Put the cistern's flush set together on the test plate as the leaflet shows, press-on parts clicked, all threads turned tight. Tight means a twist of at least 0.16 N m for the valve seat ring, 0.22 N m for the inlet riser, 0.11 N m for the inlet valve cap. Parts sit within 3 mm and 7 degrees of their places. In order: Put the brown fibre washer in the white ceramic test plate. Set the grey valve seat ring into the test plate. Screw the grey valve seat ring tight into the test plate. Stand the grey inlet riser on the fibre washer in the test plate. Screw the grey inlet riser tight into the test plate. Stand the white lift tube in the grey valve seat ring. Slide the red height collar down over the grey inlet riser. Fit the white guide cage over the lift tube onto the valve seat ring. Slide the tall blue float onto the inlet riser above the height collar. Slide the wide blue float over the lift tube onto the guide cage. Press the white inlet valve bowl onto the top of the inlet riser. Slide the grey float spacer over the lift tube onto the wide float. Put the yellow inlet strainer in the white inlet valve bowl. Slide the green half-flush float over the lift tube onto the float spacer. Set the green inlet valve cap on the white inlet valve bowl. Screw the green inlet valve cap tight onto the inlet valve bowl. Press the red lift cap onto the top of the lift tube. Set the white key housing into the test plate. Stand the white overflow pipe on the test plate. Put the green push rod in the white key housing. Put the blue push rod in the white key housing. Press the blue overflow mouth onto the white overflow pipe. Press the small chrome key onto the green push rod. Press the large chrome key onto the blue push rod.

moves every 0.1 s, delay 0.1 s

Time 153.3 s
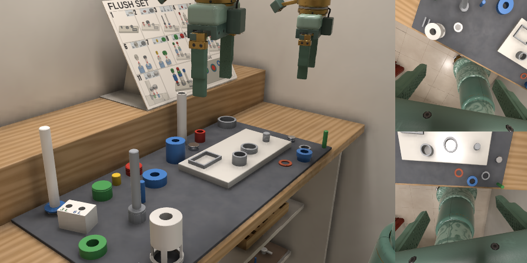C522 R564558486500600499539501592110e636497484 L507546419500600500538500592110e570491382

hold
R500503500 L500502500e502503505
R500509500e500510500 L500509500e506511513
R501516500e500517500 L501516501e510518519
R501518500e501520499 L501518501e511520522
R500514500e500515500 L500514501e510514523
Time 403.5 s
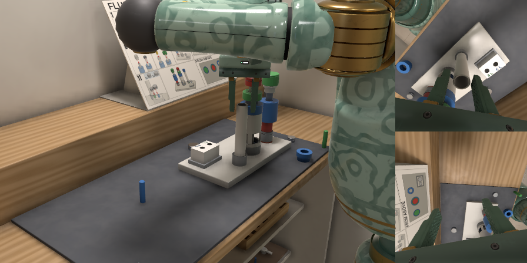C522 R547548562501600499593499464068e618492549 L528576479499600500401499512036e479523425

L509444505
L521455511500500500497
L536474520
L546494526
L549509527
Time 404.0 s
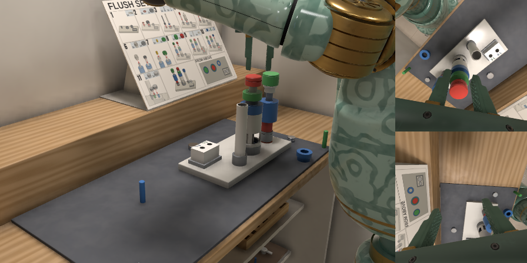C522 R547548562501600499593499464068e618492549 L539555485499600500401499512033e484504433

L547518526
L547522526
L547523526501500499497
L547523526
L546525526
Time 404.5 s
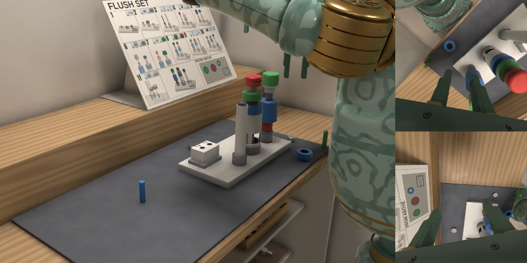C522 R547548562501600499593499464068e618492549 L563565499499600500401499512030e500506458

L545527525
L543532524501500500497
L539538522
L532544518
L523550512
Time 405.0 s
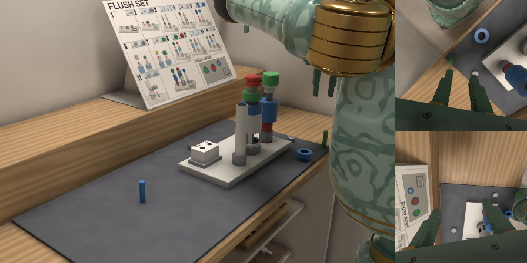C522 R547548562501600499593499464068e618492549 L585581511499600499401499512027e520517475

L513548506
L505539502
L501524501
L500511500
hold
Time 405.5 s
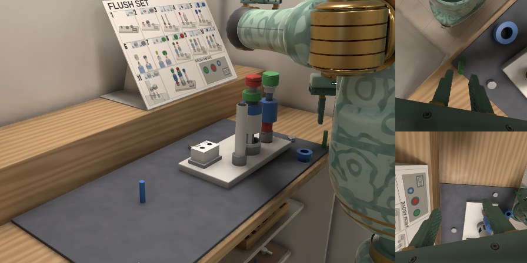C522 R547548562501600499593499464068e618492549 L590600513500600500401500512027e528532478

hold
hold
L501505500
L501510500
L501514500
L500515500
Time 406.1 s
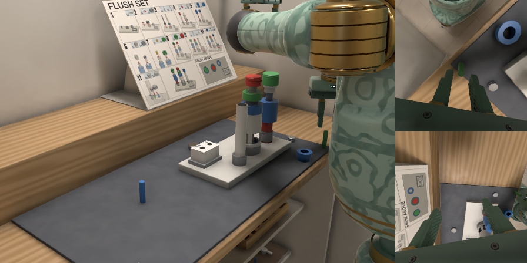C522 R547548562501600499593499464068e618492549 L590602513500600500401500512027e528534478

L500513500
L500508500
hold
hold
L500499500500500500473
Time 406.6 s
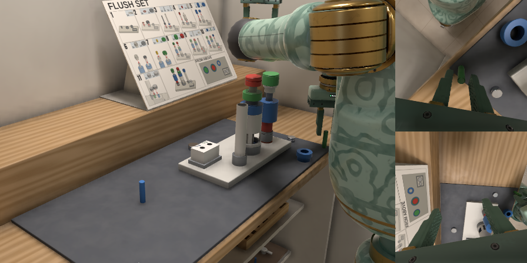C522 R547548562501600499593499464068e618492549 L590607514500600500401500512027e528538477

hold
hold
hold
L500498499
L498492497500499500500
L495484494500498500500
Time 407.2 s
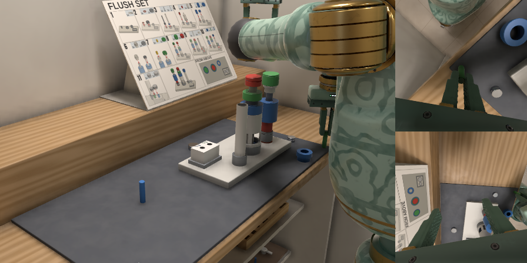C522 R547548562501600499593499464068e618492549 L590607514500600500401500512011e528538477

L489480487500497500500
L482479481500495500500
L476477477499494500500
L472474473499493500500
L468471471499492500500
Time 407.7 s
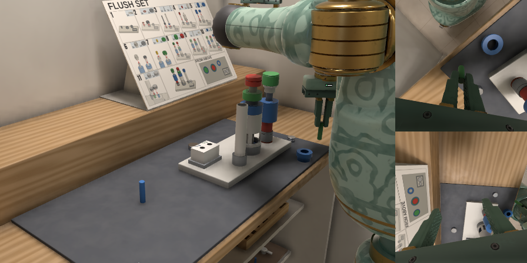C522 R547548562501600499593499464068e618492549 L583597507500600501400500505011e518529474

L465470469499491500500
L462468470499491500500
L460468473499491500500
L458468476498491500500
L457467479498491500500
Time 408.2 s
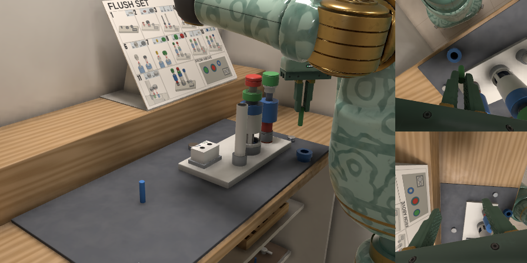C522 R547548562501600499593499464068e618492549 L564582492500600502401500490011e499515460

L455467483499491500500
L454468487499491501500
L453468491499491501500
L451467494500491500500
L450470497500491500500
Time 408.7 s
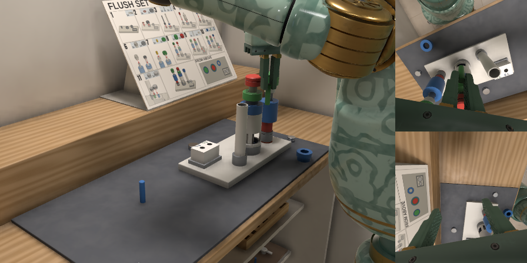C522 R547548562501600499593499464068e618492549 L540566485500600501403500474011e486504437

L448476499499491500500
L448490501499491501500
L450506502500491501500
L465529502500492501500
L483548501500494501500
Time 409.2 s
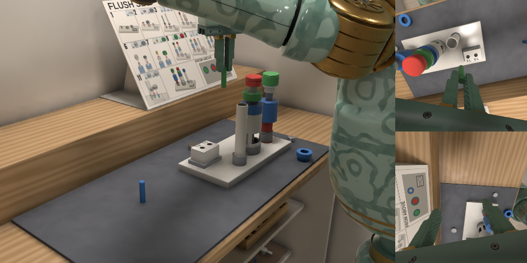C522 R547548562501600499593499464068e618492549 L514558485500600500409500459011e480504420

L494558500
L499556499500499501500
L500546499
L500533499
L501517500
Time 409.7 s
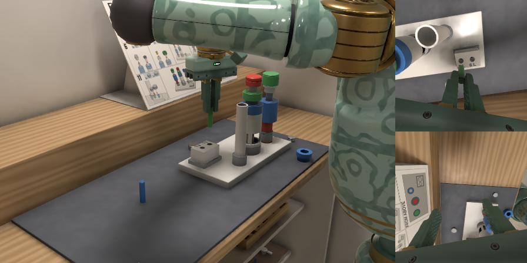C522 R547548562501600499593499464068e618492549 L510583485499600500411499454011e478520420

L501506500
hold
hold
L500505499
L500510500
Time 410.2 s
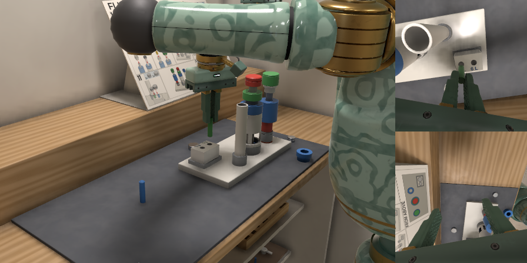C522 R547548562501600499593499464068e618492549 L510587485499600500411499454011e478523421

L500512500
L500510500
L500508500
L501508499
L501510499
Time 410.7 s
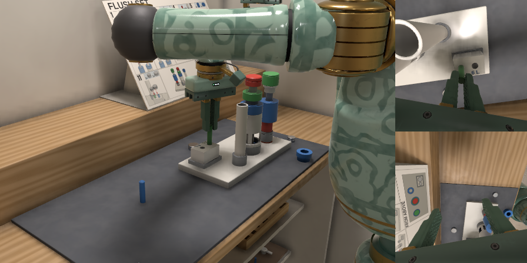C522 R547548562501600499593499464068e618492549 L510593486499600500411499454011e478526421

L500513500
L500515500
L500514500
L501510499
L501506499
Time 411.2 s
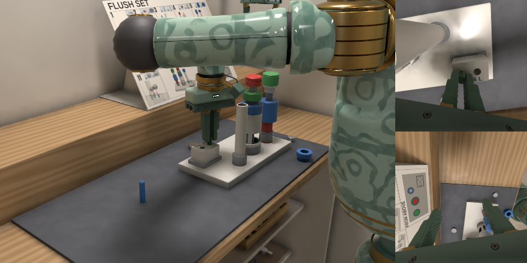C522 R547548562501600499593499464068e618492549 L510600486500600500411500454011e478530421

hold
L500500500
hold
hold
L500499500500500500512
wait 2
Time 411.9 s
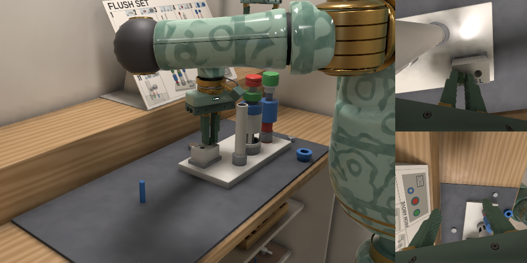C522 R547548562501600499593499464068e618492549 L510601486500600500411500454023e478531421

hold
L500498499
L500490499
L498482497
L492480489
L485483480e496487476
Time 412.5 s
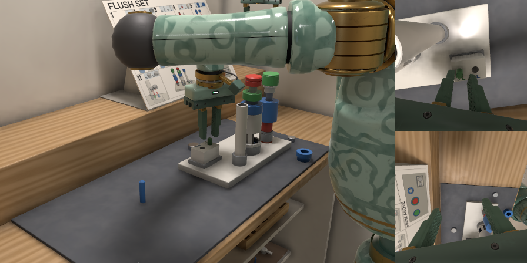C522 R547548562501600499593499464068e618492549 L509596485499600500411500454023e478529421

L477489473
L473495467
L468501461
L465504458499500500503
L463506456
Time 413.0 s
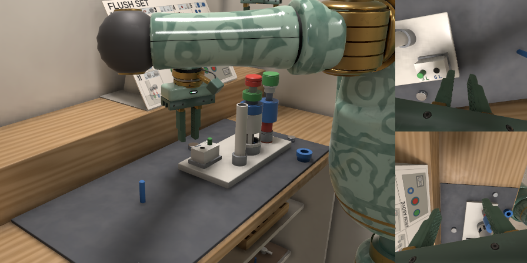C522 R547548562501600499593499464068e618492549 L495593469499600500411500454023e476526402

L463507455
L463508455
L465509458500500501500
L474511469
L484511481
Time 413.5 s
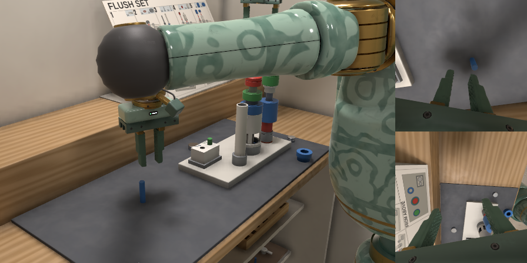C522 R547548562501600499593499464068e618492549 L476597447499600500411499454026e481527377

L493507492
hold
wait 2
L500500500
L500501500
L500505500
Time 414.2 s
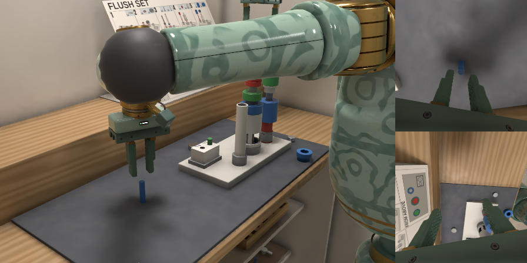C522 R547548562501600499593499464068e618492549 L473600444499600500411499454026e483528374

L501509500
L501514500
L500517500
L500513500
L500507500
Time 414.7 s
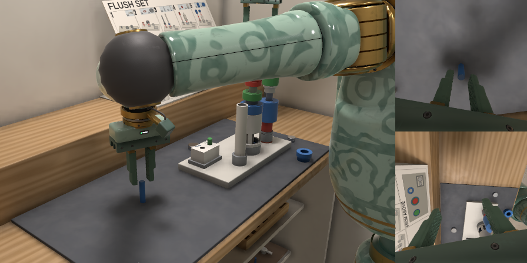C522 R547548562501600499593499464068e618492549 L473606444499600499411499454026e482529375

hold
hold
hold
L500500500501500500475
hold
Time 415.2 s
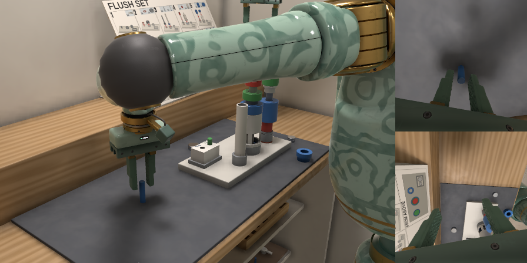C522 R547548562501600499593499464068e618492549 L473608444499600500411499454026e482530375

L501499499500500500500
hold
L502496501500501500500
L504489504500503500500
L509483511500506500500
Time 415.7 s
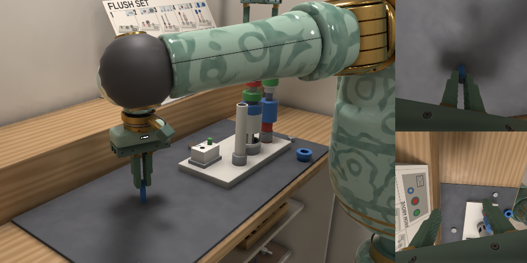C522 R547548562501600499593499464068e618492549 L474607445499600500411500455011e482530375

L517482519500511500500
L523483526500516500500e492496522
L527482531500518500500e490493528
L529481533500519500500e490493532
L529482532499519500500e491495533
